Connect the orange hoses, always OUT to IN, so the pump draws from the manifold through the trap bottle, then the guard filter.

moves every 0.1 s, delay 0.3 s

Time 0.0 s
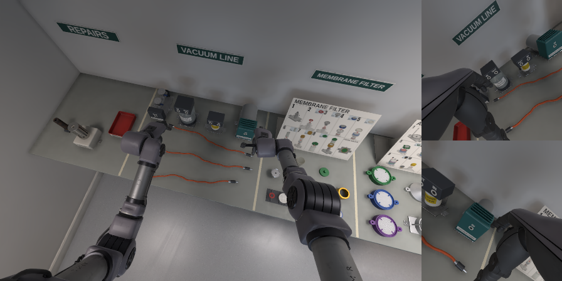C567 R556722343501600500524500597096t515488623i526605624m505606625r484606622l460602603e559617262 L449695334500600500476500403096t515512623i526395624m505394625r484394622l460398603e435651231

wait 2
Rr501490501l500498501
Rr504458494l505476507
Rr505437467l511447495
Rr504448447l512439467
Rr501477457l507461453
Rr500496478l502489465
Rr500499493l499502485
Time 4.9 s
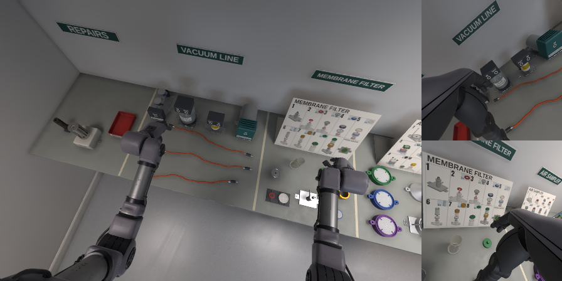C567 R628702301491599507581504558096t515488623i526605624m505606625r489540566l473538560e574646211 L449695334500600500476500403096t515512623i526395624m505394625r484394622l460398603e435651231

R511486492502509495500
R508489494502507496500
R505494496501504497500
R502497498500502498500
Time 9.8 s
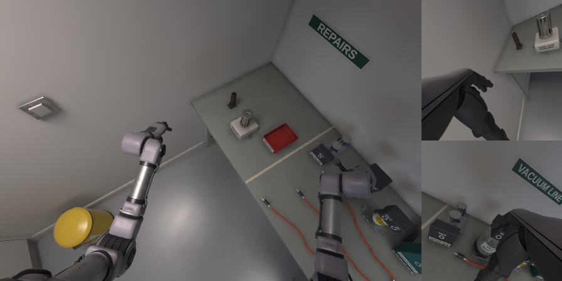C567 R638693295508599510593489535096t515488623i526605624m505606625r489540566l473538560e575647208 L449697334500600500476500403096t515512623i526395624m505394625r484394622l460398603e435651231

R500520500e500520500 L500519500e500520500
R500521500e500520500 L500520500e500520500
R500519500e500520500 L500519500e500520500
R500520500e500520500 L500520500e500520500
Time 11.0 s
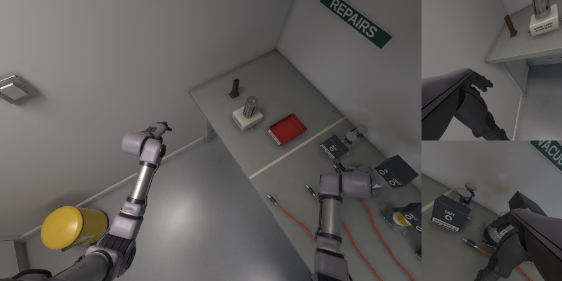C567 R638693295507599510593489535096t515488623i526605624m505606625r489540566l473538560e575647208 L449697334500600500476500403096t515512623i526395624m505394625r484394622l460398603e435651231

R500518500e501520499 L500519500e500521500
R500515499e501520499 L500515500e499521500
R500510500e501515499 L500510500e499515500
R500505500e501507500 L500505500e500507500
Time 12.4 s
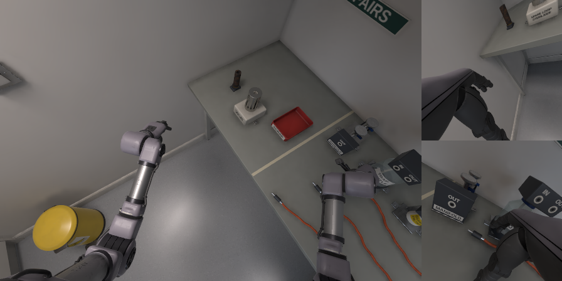C567 R640690294507599510593489535096t515491624i526602625m505603625r489540566l473538560e577646206 L449695334500600500476500403096t515512623i526395624m505394625r484394622l460398603e435651231

R508498496t500511500i499490500m500489500
R504500497t500511500i499489500m500489500
R502501499t500511500i499490500m500489500
R501501500t500511500i499490500m500489500
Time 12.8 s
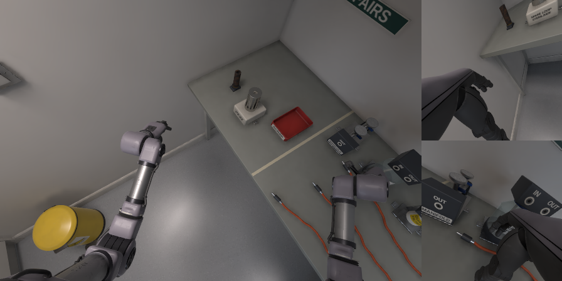C567 R645688291507599510593489535070t515504625i524588626m505589625r489540566l473538560e581645204 L449695334500600500476500403096t515512623i526395624m505394625r484394622l460398603e435651231

Rt500510500i499490500m500489500
Rt500509500i499489500m500489500
Rt500509500i499494500m500495500
Rt500503500i500495500m500496500
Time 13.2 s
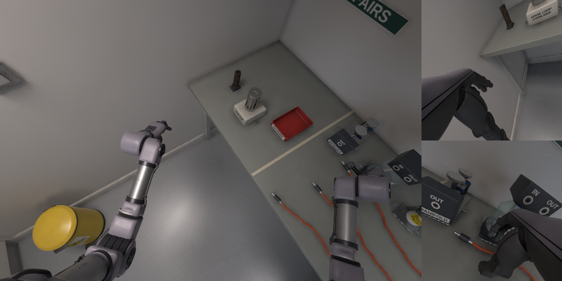C567 R646688291507599510593489535043t515517625i523576626m505575625r489540566l473538560e582644204 L449695334500600500476500403096t515512623i526395624m505394625r484394622l460398603e435651231

Rt500504500m500498500
R500501501t500508498i499494499m500495499r500500499l500500499
R501503507t500501500i500499500m500499500
R503505514500501500500t499500500i500501500
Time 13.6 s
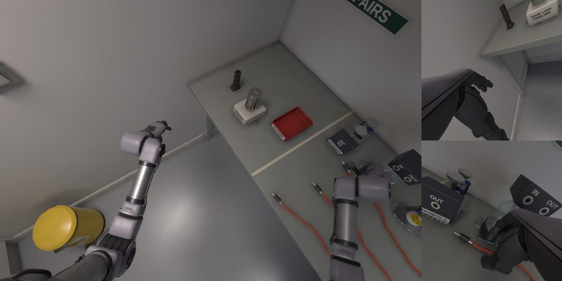C567 R646688291508599510593489535029t515524625i522568626m505568625r489540566l473538560e582644204 L449695334500600500476500403096t515512623i526395624m505394625r484394622l460398603e435651231

R504509521500503500500
R504514523500503500500t500499500r500500501l500500501
R503519520500503500500
R502522515
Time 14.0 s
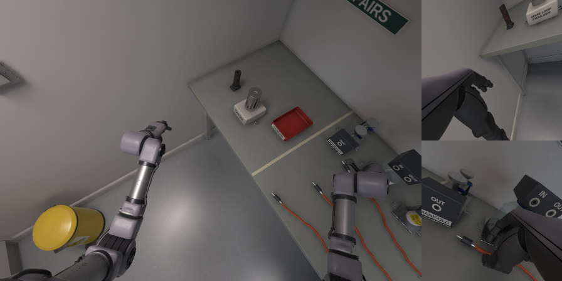C567 R647690296507599510594490533026t515527624i522567626m505567625r489540566l473538559e580644211 L449695334500600500476500403096t515512623i526395624m505394625r484394622l460398603e435651231

R501519509500501500500
R500515504
R500510501
R500506500
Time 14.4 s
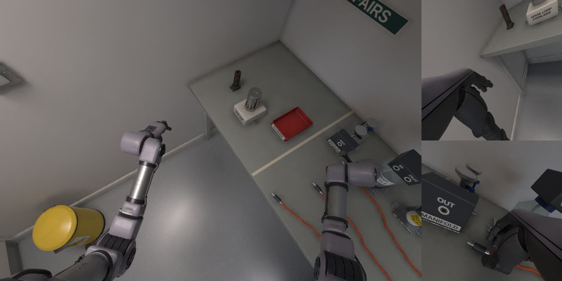C567 R648699303507599510595490530026t515526624i522568626m505567625r489540566l473538560e579641222 L449695334500600500476500403096t515512623i526395624m505394625r484394622l460398603e435651231

R501503500
hold
hold
Ri500499500
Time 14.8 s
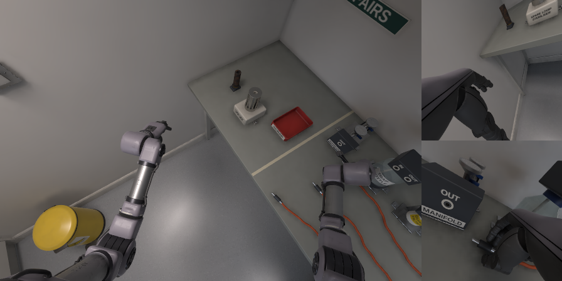C567 R648702304507599510595490530027t515526624i522568626m505567625r489540566l473538560e578641223 L449695334500600500476500403096t515512623i526395624m505394625r484394622l460398603e435651231

Rt500504500i500495500m500496500
Rt500505500i499494500m500495500
Ri499494500m500495500
Rt500505500i499494500m500495500
Rt500504500i499494500m500495500
Rt500504500i499493500m500495500
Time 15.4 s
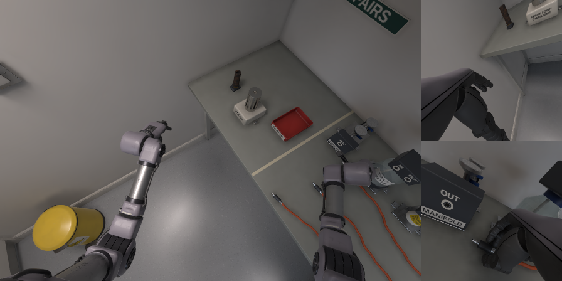C567 R648702304507599510595490530020t515528624i522563626m505563625r489540566l473538560e578641223 L449695334500600500476500403096t515512623i526395624m505394625r484394622l460398603e435651231

Rt500502500i500498499m500495500
Rt501500500m500494500
R499502499t500503499i500495498m500499499
Rt501515495i499489497m500495496r500500498l500500498
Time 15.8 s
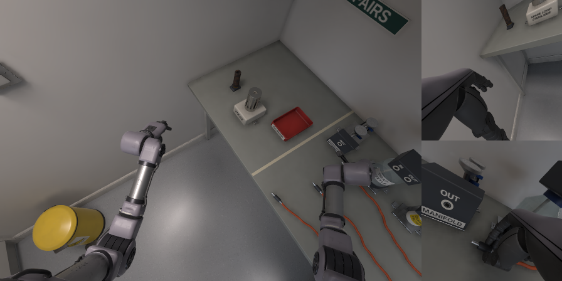C567 R648702304507599510595490530012t515531625i521558627m505558626r489540566l473538560e578641223 L449695334500600500476500403096t515512623i526395624m505394625r484394622l460398603e435651231

Rt502526491i499484495m500491494r500500497
Rt504531487i499482493m500487493l500500497
R500500499r500500497
R500498499i498481492r500500497l500500498
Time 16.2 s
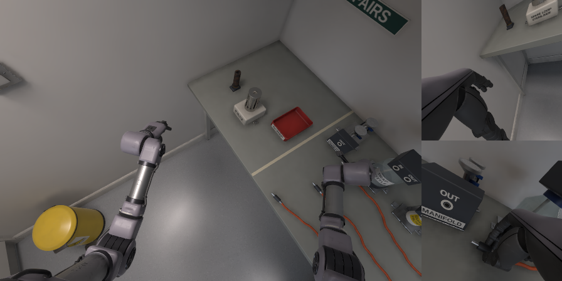C567 R648702304508599510595490530009t515532624i521557626m505556625r489540565l473538559e578641223 L449695334500600500476500403096t515512623i526395624m505394625r484394622l460398603e435651231

R500493499m500487493l500500498
R500486499r500500497l500500498
R498483496501503502500
R494483491502508505500t504530487m500486493r500501497l500501498
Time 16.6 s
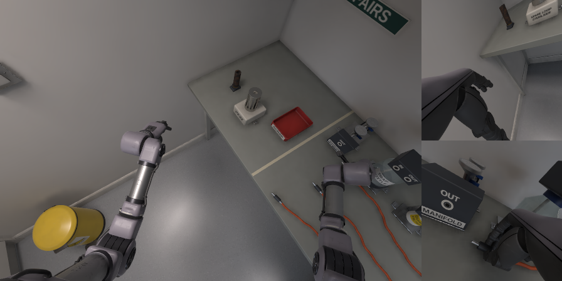C567 R648701304507599510595490530008t514533624i521557626m505556625r489540562l473538556e578641223 L449695334500600500476500403096t515512623i526395624m505394625r484394622l460398603e435651231

R490482486503511508500
R489481483503513510500
R489481481503514511500i498480492r500501498l500501498
R490481481504514510500
